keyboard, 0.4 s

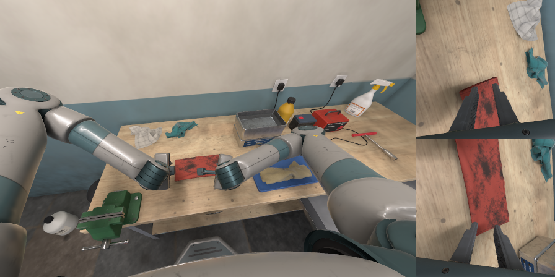R 49 599 335, -5 84 54, 19 -52 83, 34. L -181 582 331, -9 83 55, -5 -56 83, 31. Base. Head -8 48. Camera 1582, 0 75 67, 100 0 0

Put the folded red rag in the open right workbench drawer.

R> a15 r8 w9 k7 e12 j6 z3 L> a29 r19 w32 k6 e3 j1 z3
